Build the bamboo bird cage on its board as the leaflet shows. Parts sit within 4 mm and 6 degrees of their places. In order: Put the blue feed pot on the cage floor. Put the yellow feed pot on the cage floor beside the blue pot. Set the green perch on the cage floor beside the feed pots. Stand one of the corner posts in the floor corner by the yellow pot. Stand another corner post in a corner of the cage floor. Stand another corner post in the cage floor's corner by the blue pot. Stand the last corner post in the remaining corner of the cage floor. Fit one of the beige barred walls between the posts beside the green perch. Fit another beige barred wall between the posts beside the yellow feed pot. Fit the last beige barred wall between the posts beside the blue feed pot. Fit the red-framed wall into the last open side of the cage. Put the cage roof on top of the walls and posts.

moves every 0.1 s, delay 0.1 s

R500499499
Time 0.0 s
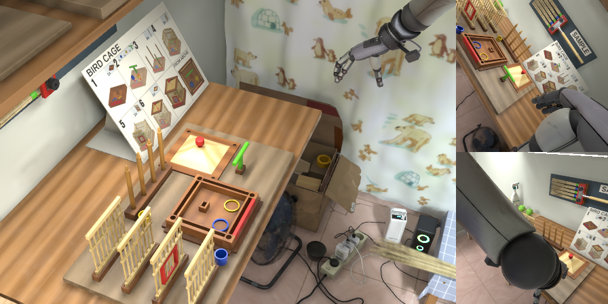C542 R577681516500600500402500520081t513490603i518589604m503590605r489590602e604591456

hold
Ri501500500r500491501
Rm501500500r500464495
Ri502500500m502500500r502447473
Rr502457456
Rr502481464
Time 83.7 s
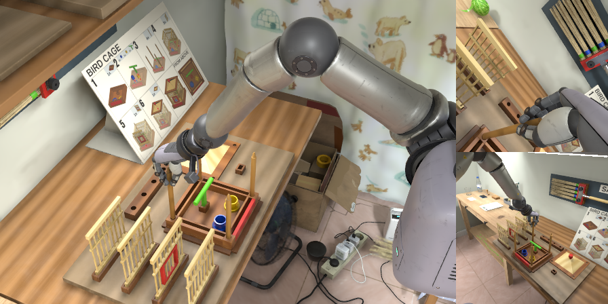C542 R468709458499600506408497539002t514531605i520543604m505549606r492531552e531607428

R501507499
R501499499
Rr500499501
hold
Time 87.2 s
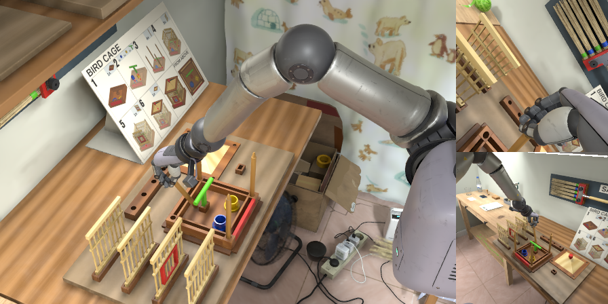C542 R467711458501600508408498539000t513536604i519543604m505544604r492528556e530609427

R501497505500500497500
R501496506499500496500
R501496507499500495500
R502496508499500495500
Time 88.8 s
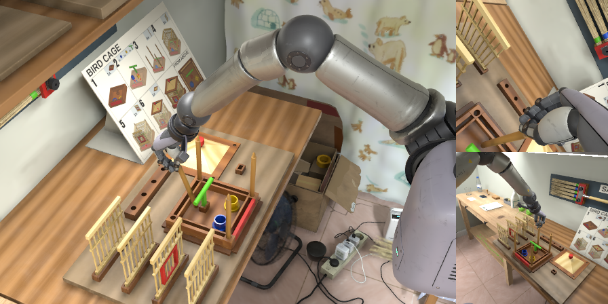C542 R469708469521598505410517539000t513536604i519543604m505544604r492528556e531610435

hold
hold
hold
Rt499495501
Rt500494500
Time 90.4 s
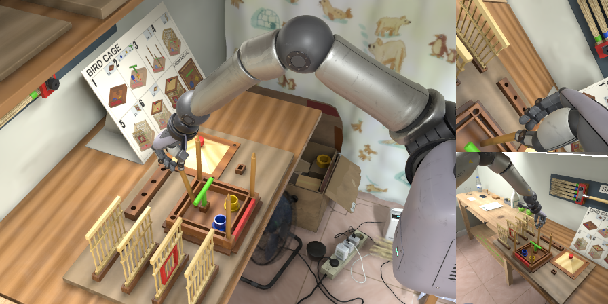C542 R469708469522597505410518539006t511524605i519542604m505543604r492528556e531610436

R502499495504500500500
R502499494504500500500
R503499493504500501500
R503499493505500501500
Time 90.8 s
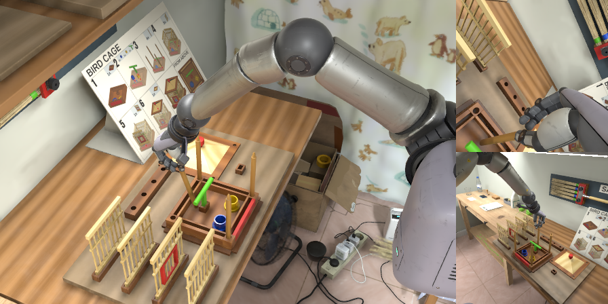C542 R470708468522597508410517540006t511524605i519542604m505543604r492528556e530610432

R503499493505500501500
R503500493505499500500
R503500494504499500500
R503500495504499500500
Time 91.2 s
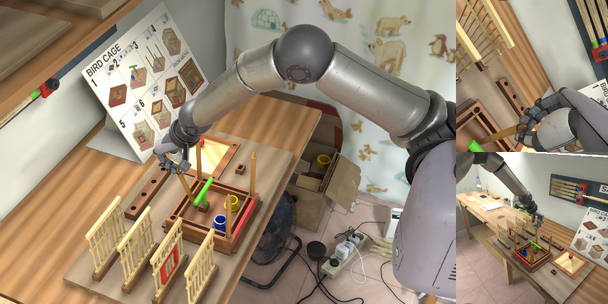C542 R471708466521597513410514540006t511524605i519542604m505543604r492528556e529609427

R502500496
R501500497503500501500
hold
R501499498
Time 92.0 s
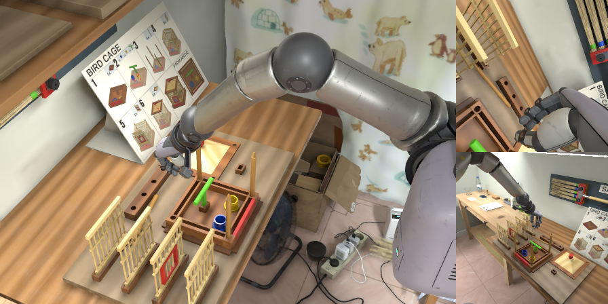C542 R471708465520596517409512540006t511524605i519542604m505543604r492528556e529610422

hold
Rt500496500i501507502m500498498
Rt500486502i500522505m499492487r500501500
Rt501475501i497537503m499490472r500503500
Rt502472498i494537498m500495465r500505500
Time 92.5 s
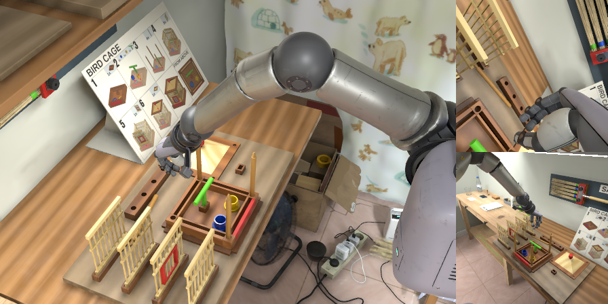C542 R471708465520596517409512540013t511519605i520550606m505540600r492528556e529610423

Rt501479497i494525496m501501474r500505499
Rt501488497i496512496
Rm501502496
hold
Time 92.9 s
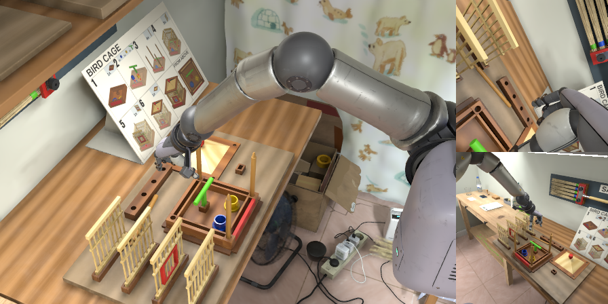C542 R471708465520596517409512540057t513491604i514586605m505535564r492533555e529610423

Rm500501499
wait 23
R495503500501498501500t500506501i500496501
R489508502501496502500t500510499i499488497
R479515504502493504500t500514494i500483489
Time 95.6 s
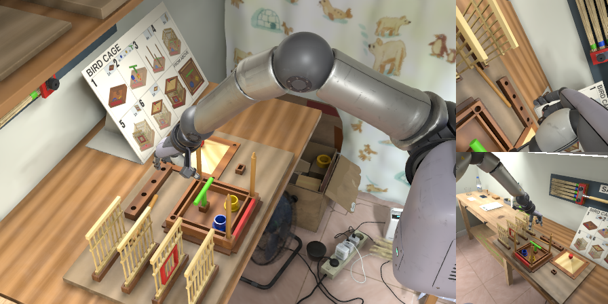C542 R471709465520596517409512540059t513491603i513588604m505537562r492534555e529610423

R471521505502491505500t500514488i500486487
R467525505502489506500t500511488i501490491
R467528505502489506500t500510492i501490497
R471531504502491505500t501510496i501491499
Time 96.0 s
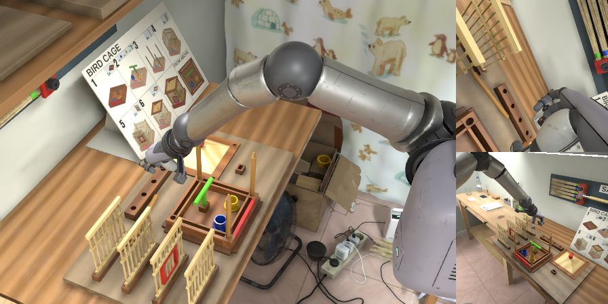C542 R463714467515597520406507532031t513508594i513568592m505537562r492534555e525617426

R477533502502493504500t500506499i500495500
R483534499501495503500t500503500i500498500
R489534497t500501500
R493533496
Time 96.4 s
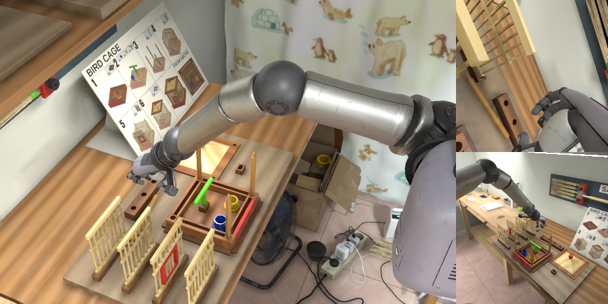C542 R454724468508597523403503524019t513517591i514560592m505537562r492534555e522629431

R495532496t500499500i500499500
R496530494t500502500i501496499m500500499
R497526493t500502500i500500499m500499500
R497522492i500501500m500500501
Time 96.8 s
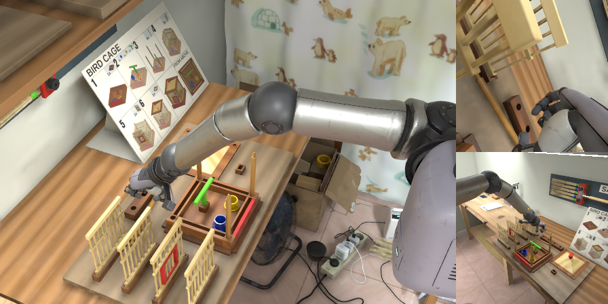C542 R452735467507597523403502523018t514517591i514559591m505537562r492534555e520639431

R497517491m500500501
R497514491
R497511491
hold
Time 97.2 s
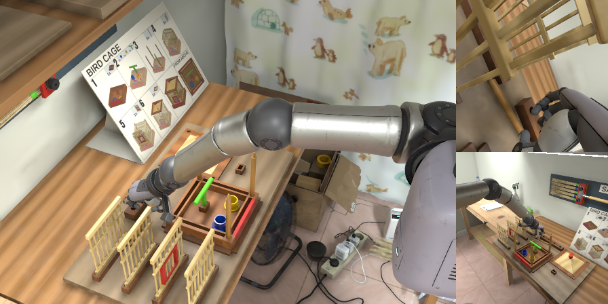C542 R451741465507597523403502523016t514519590i514560591m505536563r492534555e520646429

R500504496
hold
hold
hold
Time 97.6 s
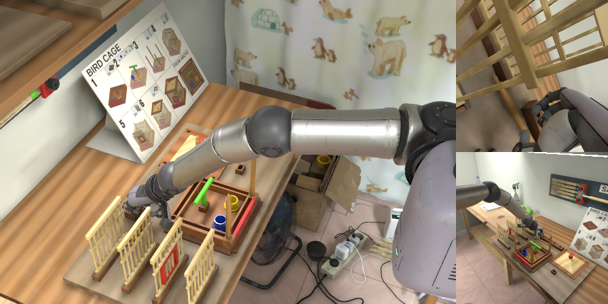C542 R451743463507597523403502523016t514519590i514560591m505536563r492534555e520648428

hold
R500499498
R499500496
R498501495
R498502494
R499502494500499501500
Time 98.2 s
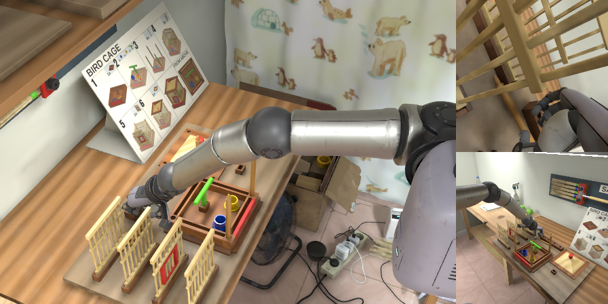C542 R450744463507597523403502523016t514519590i514560591m505536563r492534555e520649428

R499502495
R499502495
R499503495
R499504496
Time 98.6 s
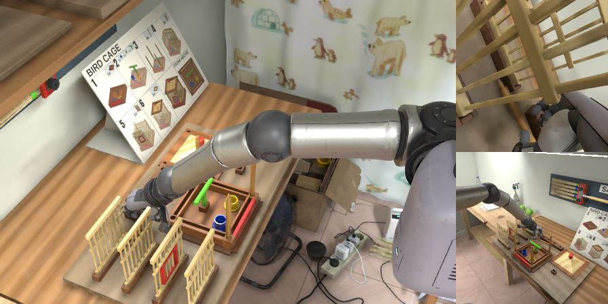C542 R450745461506597523402501522016t514519590i514560591m505536563r492534555e520650427

R499504496
R499504496
R499504496
R499504496
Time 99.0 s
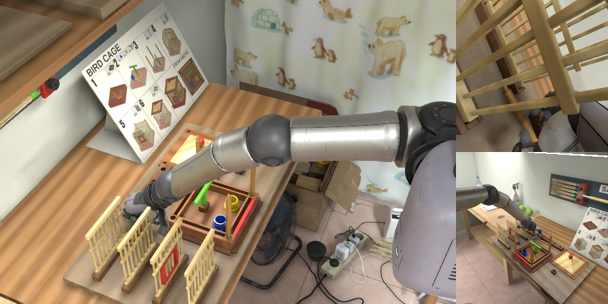C542 R449746460506597523402501522016t514519590i514560591m505536563r492534555e520652426

R499505496
R500506496
R500506497
R500505498
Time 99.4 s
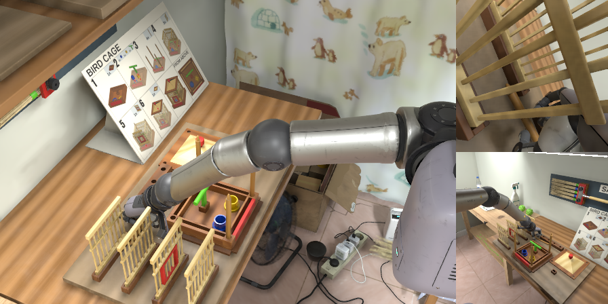C542 R449748459506597523402501522016t514519590i514560591m505536563r492534555e520654426

R501505499
R501505499
R501504499
hold
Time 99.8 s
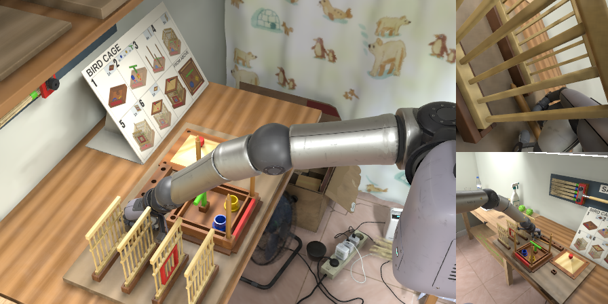C542 R448750459506597523402501522016t514519590i514559591m505536563r492534555e521657426

R501499499
hold
hold
Ri500501501
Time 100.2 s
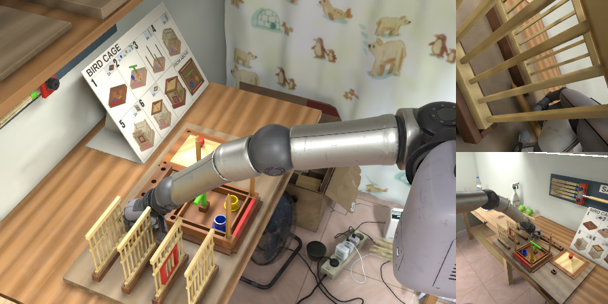C542 R448750459506597523402501522016t514519590i514559591m505536563r492534555e521657426

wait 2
Rt501502500i500498501
Rt501505500i500495500
hold
Ri501495500
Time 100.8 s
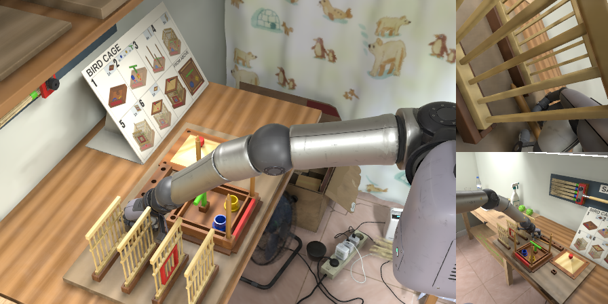C542 R448750459506597523402501522014t514521591i514558592m505536563r492534555e521657426

Ri501495500
Rt500501500i501495500
Rt500502500i500495500
Rt500503500i500495500
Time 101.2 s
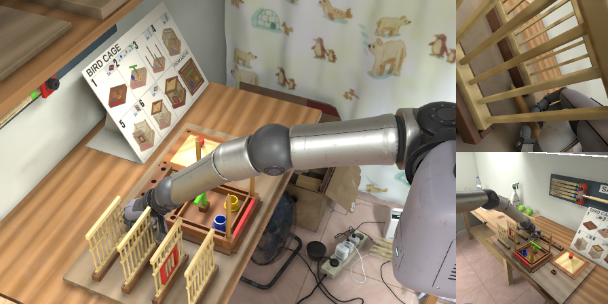C542 R448750459506597523402501522008t515525591i515553592m505536563r492534555e521657426

Rt500503500i500495500
Rt500503500i501495500
Rt500499500i500499500
Rt500501498i500497498m500500499
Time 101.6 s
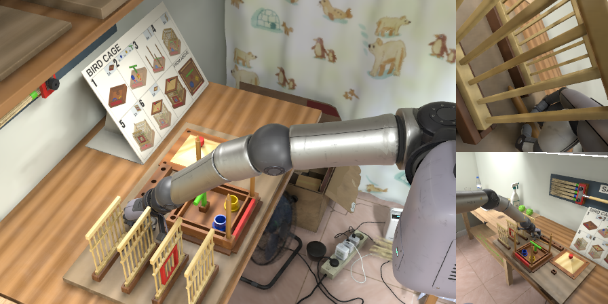C542 R448750459506597523402501522003t515527591i515549592m505536563r492534555e521657426

Rt501504497i501495497m500500497r500500498
Rt501507496i502493496
Ri501494497m500500497r500500497
Rt501506498i501494498m500500497
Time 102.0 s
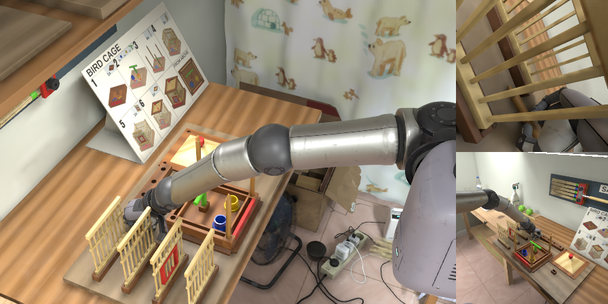C542 R449750459506597523402501522002t515528589i516548591m505537560r492534554e521657426

Rt500503500i500496499r500500498
Rt500502500i500497499m500500497r500500498
Rr500500498
Rt500503499m500500498r500501498
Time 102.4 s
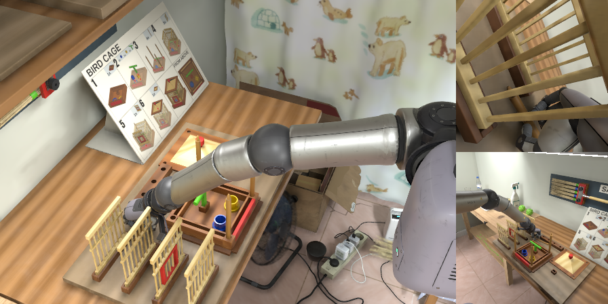C542 R449750459506597523402501522002t515527590i516547591m505537557r492534551e521657426

Rm500501498
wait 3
R500500500
hold
hold
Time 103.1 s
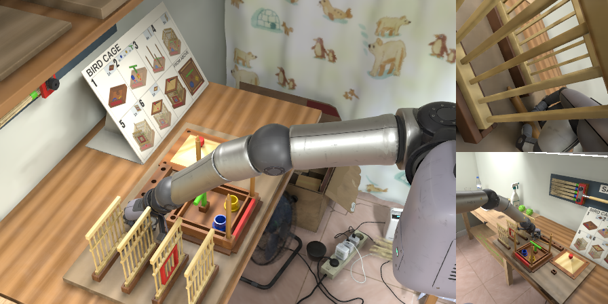C542 R448750459506597523402501522003t515527590i515547591m505538554r492535549e521657426

hold
R501498500
R501497500t501504499r499501499
R501494500t501505498i501496498
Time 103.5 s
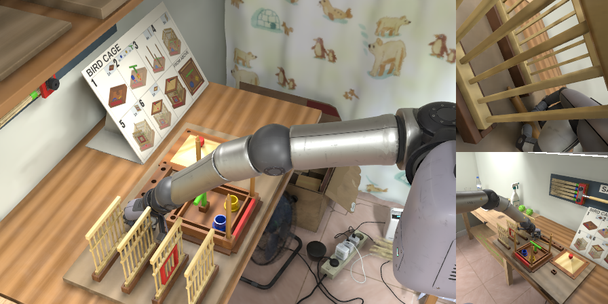C542 R448750459506597523402501522003t515527590i515547591m505538554r492535549e521657426

R501492500t501503499i501497499
R501490501
R502489502
R503487505
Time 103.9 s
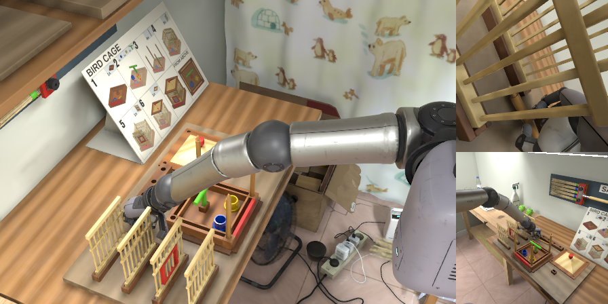C542 R449748459506597523402501522003t515527590i516547592m505538554r491536548e520655426

R504485507
R506485509
R507484512
R508483514
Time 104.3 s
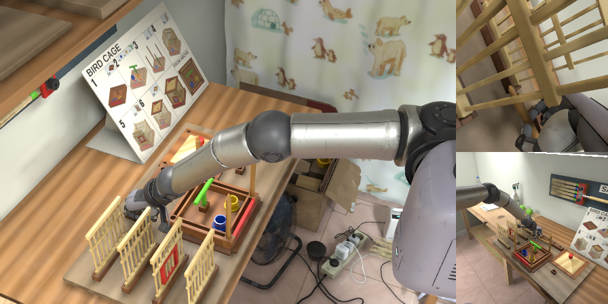C542 R450744462506597523402501522003t515527590i516547592m505538554r491536548e520650427

R509481515
R508479515
R508480512
R506485508
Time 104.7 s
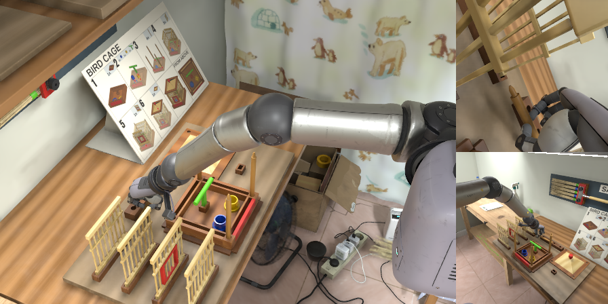C542 R452739467506597523402501522003t515527590i516547592m505538554r491536548e520643430

hold
hold
hold
hold
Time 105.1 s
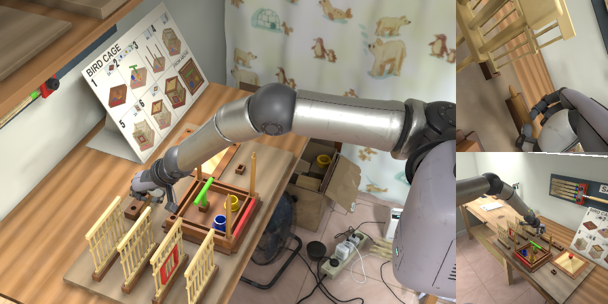C542 R453736468506597523402501522003t515527590i516547592m505538554r491536548e521640432

R501491500499501501500
R501483501497503503500
R502471502494504505500
R503463502491506507500
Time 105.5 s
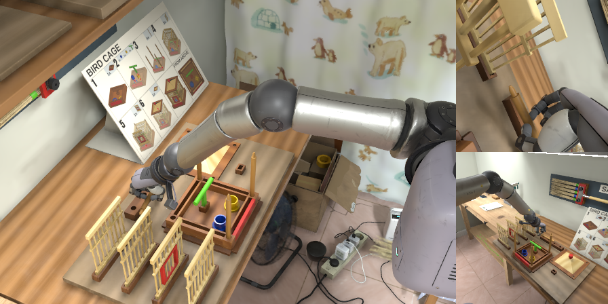C542 R453733468505598521403500523003t515527590i516547592m505538554r491536548e521638433

R503455503489507509500
R504454502487508511500
R505458500485509512500
R507467498484509513500
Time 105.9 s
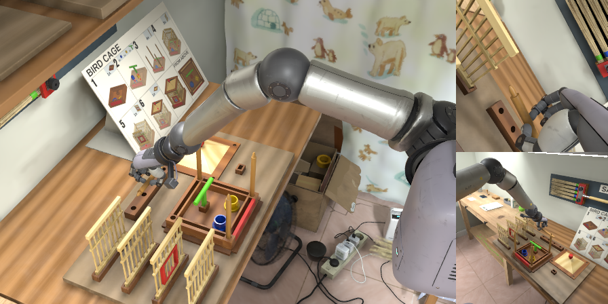C542 R453721469497599510405494531003t515527590i516547592m505538554r491536548e524626439

R508477497483510514500
R509485496482510515500
R510491495482511515500
R510493494482511515500
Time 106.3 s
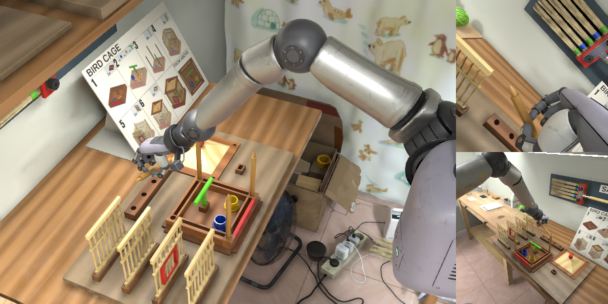C542 R455714468482598493410487543003t515527590i516547592m505538554r491536548e531618449

R510494493482511515500
R510494493482511515500
R510494494482510515500
R510495494482510515500
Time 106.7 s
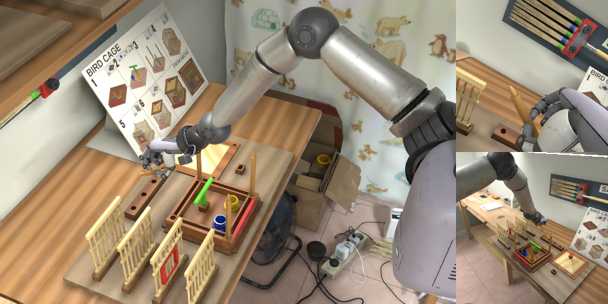C542 R458712466466591477419483556003t515527590i516547592m505538554r491536548e538618460

R510495494482510515500
R510495494482511515500
R510495493482511515500
R510496493482511515500
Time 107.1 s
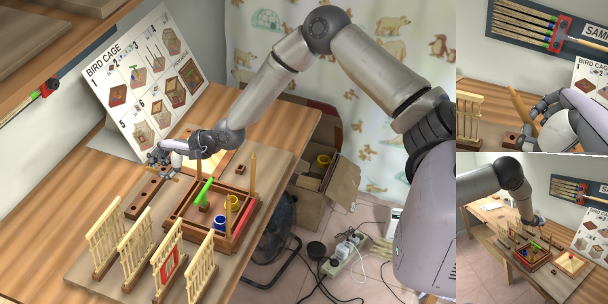C542 R460710464449579465428483568003t515527590i516547592m505538554r491536548e545623470

R510496493482511515500
R510496493482511515500
R510495493482511515500
R510496492482510515500
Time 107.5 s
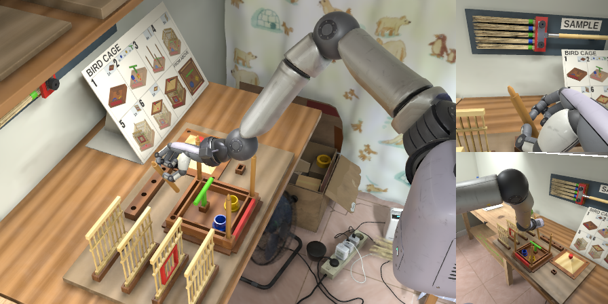C542 R462709462433562459439487578003t515527590i516547592m505538554r491536548e552630477

R509496492482510515500
R509497493482510514500
R508503493484510513500
R507510494487508511500
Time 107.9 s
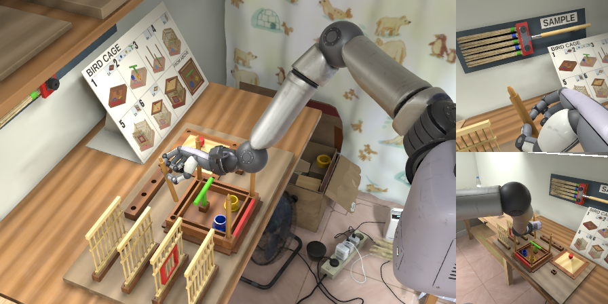C542 R465707460421543457450495586003t515527590i516547592m505538554r491536548e556637481

R505517495491505508500
R503519497
R501515498498501502500
hold
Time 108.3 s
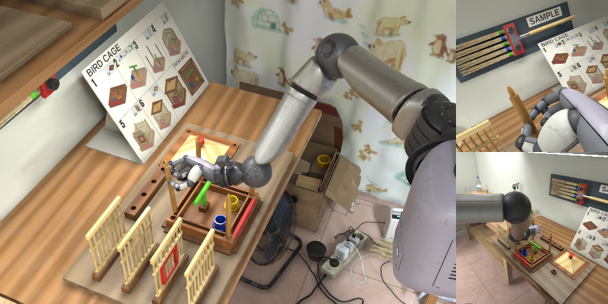C542 R466712459415532458455500589003t515527590i516547592m505538554r491536548e555643481

hold
hold
hold
R501501499500500502500
R502503499499500504500
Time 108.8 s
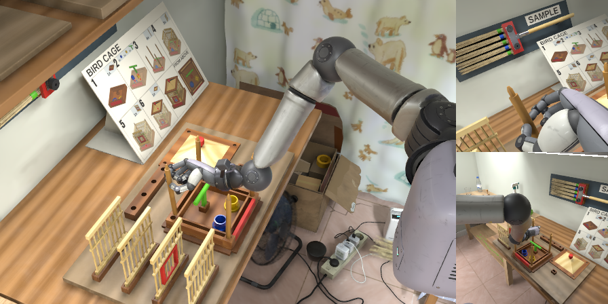C542 R466713459415531458456500590003t515527590i516547592m505538554r491536548e553645481

R502505500498500505500
R502505500498500506500
hold
hold
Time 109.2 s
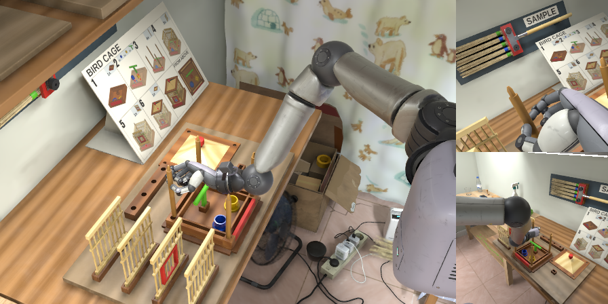C542 R466715459413526457456499590003t515527590i516547592m505538554r491536548e553647480

hold
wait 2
R500500499
R499501498501500501500
hold
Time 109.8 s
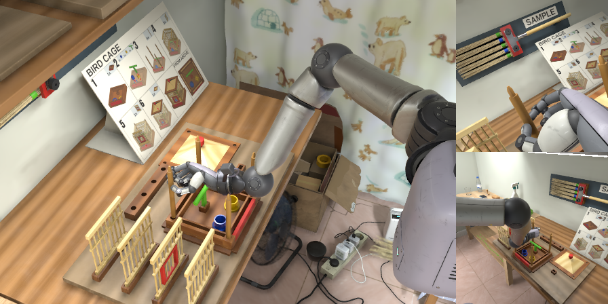C542 R467715459413525457456499590003t515527590i516547592m505538554r491536548e553648480

R499502498
R500502499
R501503499
hold
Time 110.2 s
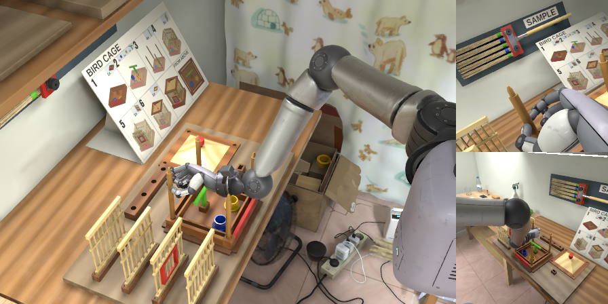C542 R466716459413524457456498590003t515527590i516547592m505538554r491536548e552649480

R500502499
R500501499
hold
hold
